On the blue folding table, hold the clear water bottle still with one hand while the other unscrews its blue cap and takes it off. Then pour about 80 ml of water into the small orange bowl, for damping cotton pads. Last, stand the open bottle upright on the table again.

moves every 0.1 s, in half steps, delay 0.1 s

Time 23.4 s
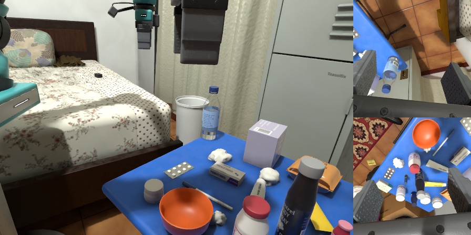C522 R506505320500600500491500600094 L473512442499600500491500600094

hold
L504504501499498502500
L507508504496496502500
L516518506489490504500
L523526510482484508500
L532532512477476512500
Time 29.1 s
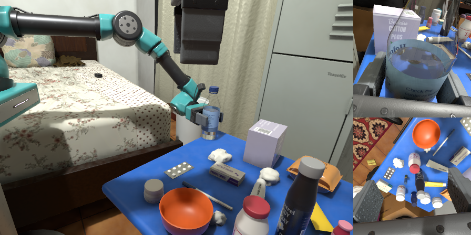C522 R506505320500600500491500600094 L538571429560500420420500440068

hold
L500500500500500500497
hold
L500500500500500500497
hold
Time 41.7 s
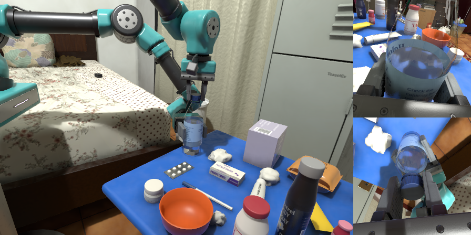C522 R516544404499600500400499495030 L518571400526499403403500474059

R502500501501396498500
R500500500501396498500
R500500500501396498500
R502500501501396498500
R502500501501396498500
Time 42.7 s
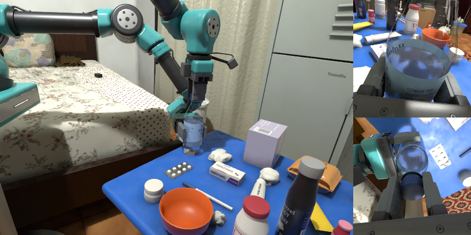C522 R517544404500600500535500406030 L518571400526500403403500474059

hold
R500500500
hold
R500500500
R500492500
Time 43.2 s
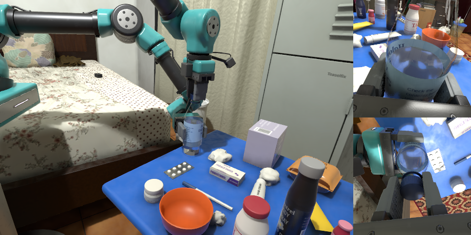C522 R517544404500600500545500411030 L518571400526500403403500474059

R500482500
R498468499
R492462493
R473472474
R450492451
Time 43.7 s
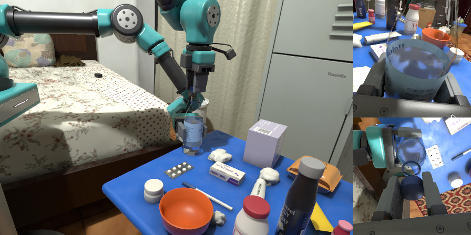C522 R515537403500600500545500411030 L518571400526500403403500474059

R433510434
R427524429
R426538426
R428548430
R434562435
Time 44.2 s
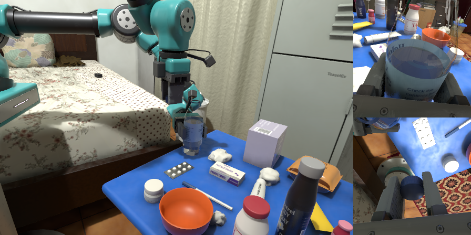C522 R497543385500600500545500411030 L518571400526500403403500474059

R445576445
R456588456
R465596464
R471604470
R474604475
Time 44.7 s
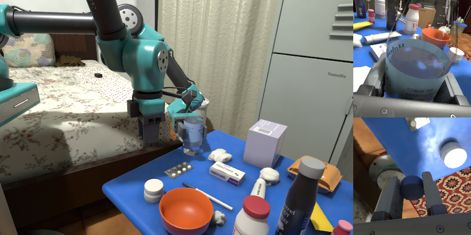C522 R484566372500600500545500411030 L518571400526500403403500474059

R480596483
R486586488
R494568492
R498548496
R501530498
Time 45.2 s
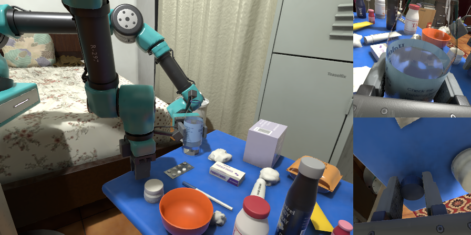C522 R479588368499600500545500411030 L518571400526500403403500474059

R502516501
hold
R500504500
hold
hold
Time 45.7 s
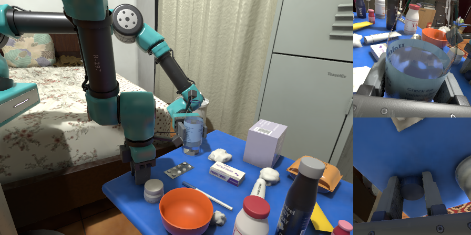C522 R480591368500600500545500411030 L518571400526500403403500474059

R500500500
hold
hold
hold
R500500500500500500516
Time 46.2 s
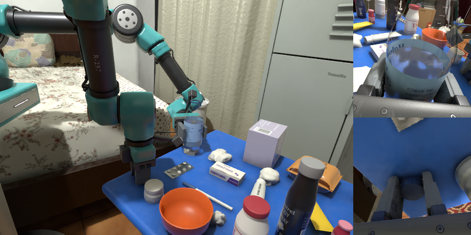C522 R480591368500600500545500411030 L518571400526500403403500474059

hold
hold
hold
R500496500
R500484500
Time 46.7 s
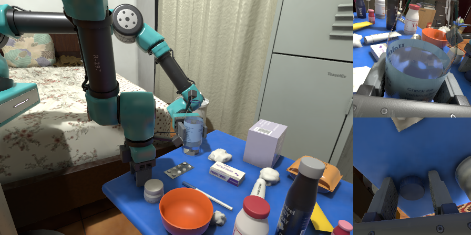C522 R480591368500600500545500411046 L518571400526500403403500474059

R500462500
R500432497
R498412487
R494404474
R490410454
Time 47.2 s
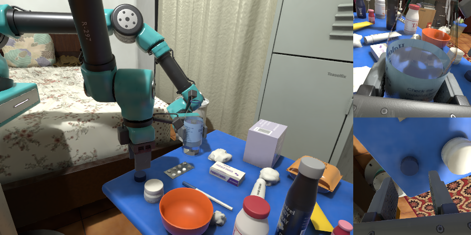C522 R479575366500600500545500411046 L518571400526500403403500474059

R485426434
R482440416
R480458406
R479468402
R480472401
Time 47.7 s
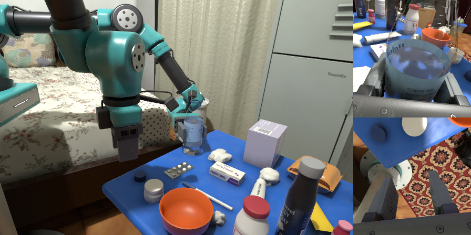C522 R475558345500600500545500411046 L518571400526500403403500474059

R480472401 L501496498
R478472399 L501490498
R479474405 L500482500
R484478415 L499472502
R485482429 L500466500
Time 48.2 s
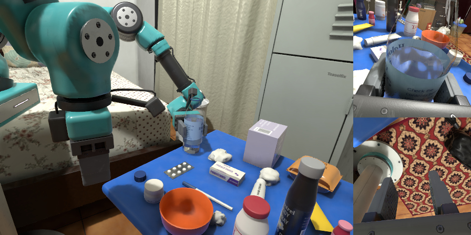C522 R469550319500600501545501411046 L518569400526500403403500474059

R488488453 L500472500
R494492474 L500484500
hold
R500498497
hold
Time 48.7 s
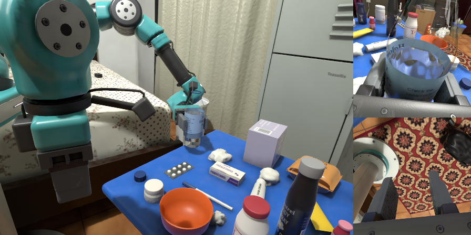C522 R467548310500600500545500411046 L518564399526500403403500474059

hold
L500498497504502498500
L498498493508502499500
L497498485516502500500
L494500476521504500500
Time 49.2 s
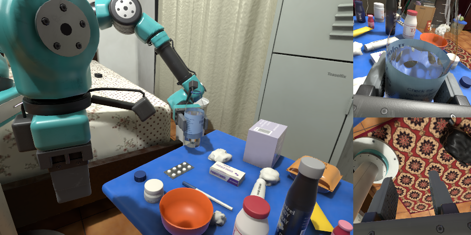C522 R467548310500600500545500411046 L518564399525504403403501475059

L493500468527508499500
L492500464531510501500
L491500458534510500500
L493500457534510500500
L491504455534510503500
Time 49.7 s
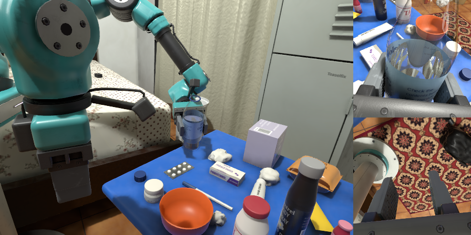C522 R467548310500600500545500411046 L516564389517531406401507484059

L490506454533510505500
L490506457533510505500
L491510458533510505500
L493512459533508505500
L491516461533508505500
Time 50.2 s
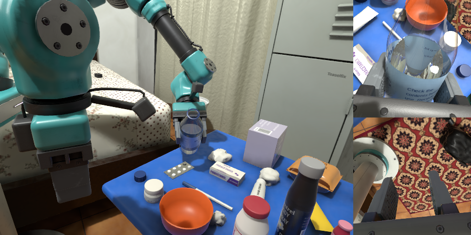C522 R467548310500600500545500411046 L513567377506558419400505496059

L490516465533506505500
L492516469534506503500
L495514475534506503500
L494514479534504503500
L496514486533502502500
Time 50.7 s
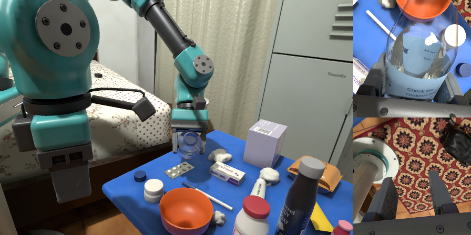C522 R467548310500600500545500411046 L512571369499581441400501503059

L497512492533500502500
L498510499528500501500
L500508503523500498500
L500506503515500497500
L500504503508500499500
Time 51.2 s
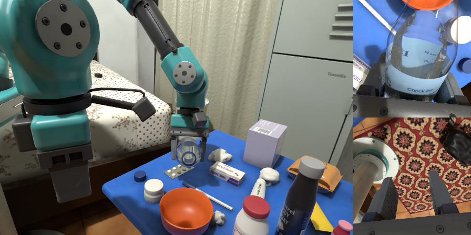C522 R467548310500600500545500411046 L511574367499593463400500504059

L499502502504500501500
hold
hold
hold
L502500501506500500500
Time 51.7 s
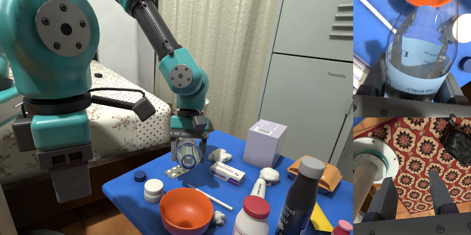C522 R467548310500600500545500411046 L511575368498594466400500504059

L500502503511500499500
L499504502514500499500
L500504503517500499500
L500504503518500500500
L502504504517498499500
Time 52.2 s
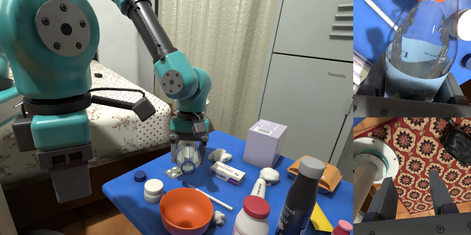C522 R467548310500600500545500411046 L511576368499597477400500504059

L500506503517500499500
L500504503515500497500
L499502502511500499500
L500502503508500499500
L502502501506500500500
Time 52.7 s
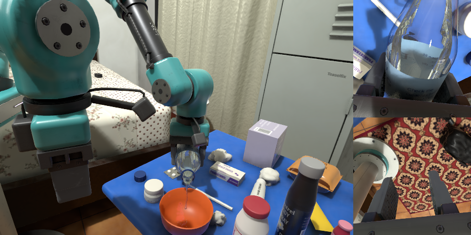C522 R467548310500600500545500411046 L511578369500599490400500504059

L500500500
hold
L499498502502500501500
hold
hold
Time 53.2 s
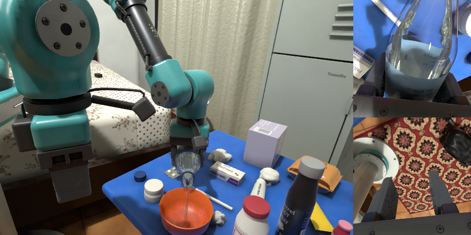C522 R467548310500600500545500411046 L511578369499600492400500504059

L500498500501500498500
hold
hold
L500498500502500501500
hold
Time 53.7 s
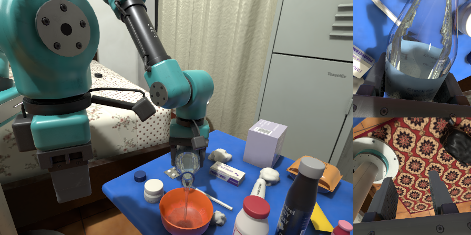C522 R467548310500600500545500411046 L511578369500600493400500504059

L500500500
L502500501501500498500
hold
hold
L500498500502500501500
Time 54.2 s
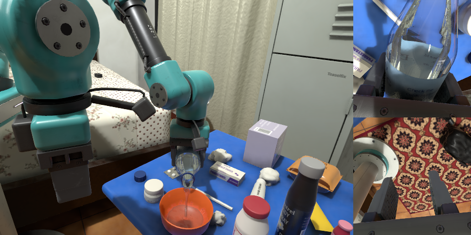C522 R467548310500600500545500411046 L511578369500600494400500504059

hold
hold
L500500500501500498500
hold
hold
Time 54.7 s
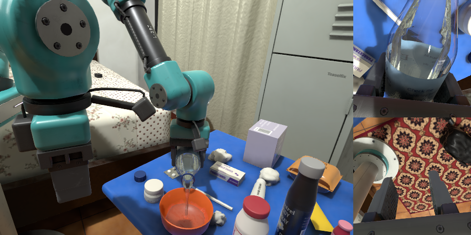C522 R467548310500600500545500411046 L511579369500600495400500504059

L500498500502500501500
hold
hold
L500496500496500499500
L500494497487500500500
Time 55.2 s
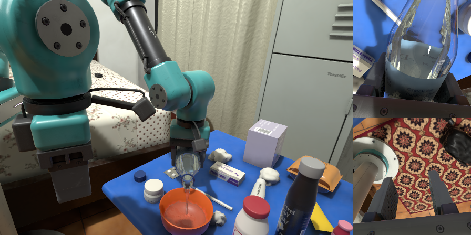C522 R467548310500600500545500411046 L511579369499600496400500504059

L500490497479500500500
L498488496472500502500
L500484494466500502500
L501484493465500501500
L501482496465500501500
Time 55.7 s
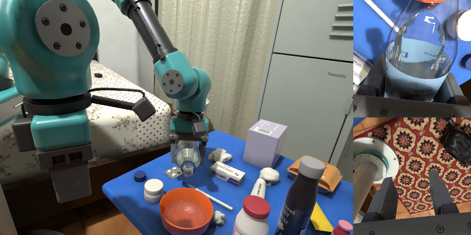C522 R467548310500600500545500411046 L511576368499596472400500504059

L500482497462500501500
L500482503462500501500
L504482511463498500500
L506480518463496497500
L506480526464496496500
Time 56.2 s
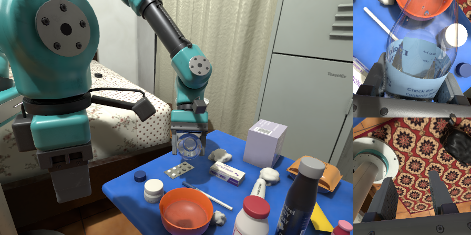C522 R467548310500600500545500411046 L512571369500580441400502502059

L508480533464496496500
L510480538463494494500
L510482540463492494500
L509484545463490497500
L508488546463490497500
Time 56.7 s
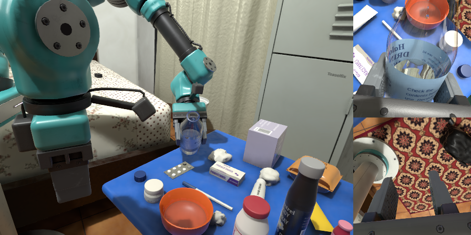C522 R467548310500600500545500411046 L514566378509556418400507494059

L509490550464490496500
L511496549466490497500
L511500549464490498500
L509504548464490498500
L507506543464490498500
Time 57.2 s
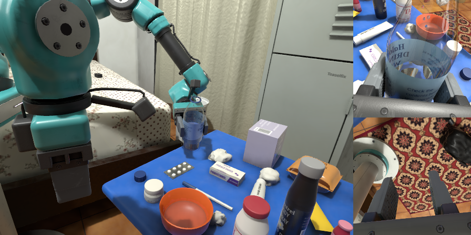C522 R467548310500600500545500411046 L517565391519525405402506482059

L507506538469492499500
L505506531473492501500
L504502520479494500500
L502502510486498501500
L502500504
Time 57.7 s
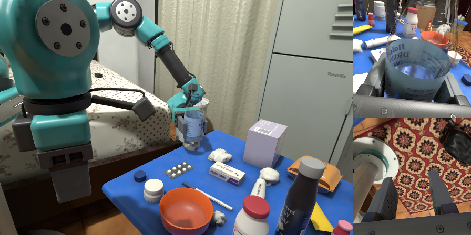C522 R467548310500600500545500411046 L518566399525501403403501475059

hold
hold
hold
hold
L500506500
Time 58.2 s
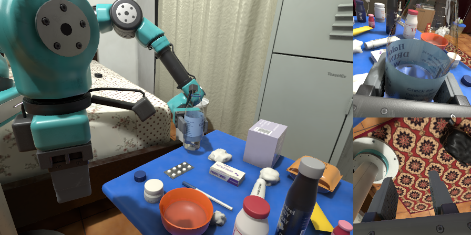C522 R467548310500600500545500411046 L518566399525500403403500475059

L500516500
L500520500
L500520500
L500514500
L500510500
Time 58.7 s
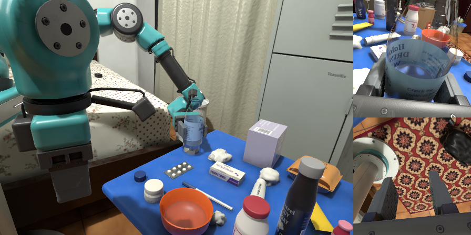C522 R467548310500600500545500411046 L518571400525500403403500475059

hold
hold
L500500500
hold
hold
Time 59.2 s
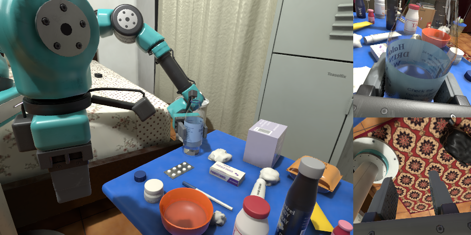C522 R467548310500600500545500411046 L518571400525500403403500475059

hold
hold
hold
hold
hold
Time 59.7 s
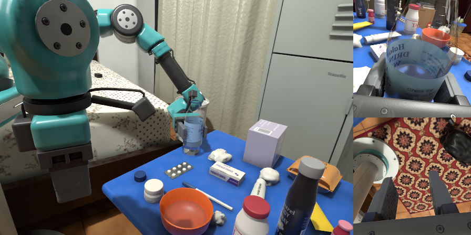C522 R467548310500600500545500411046 L518571400525500403403500475059

L500500500500500500535
hold
hold
hold
hold
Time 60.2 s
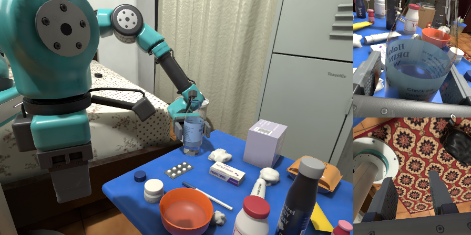C522 R467548310500600500545500411046 L518571400525500403403500475087

hold
hold
L498500506
L495502515
L491500532
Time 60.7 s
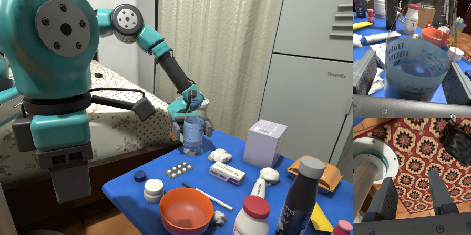C522 R467548310500600500545500411046 L518571400525500403403500475094

L487498552
L482492569
L479484580
L480470578
L481454571500500500500
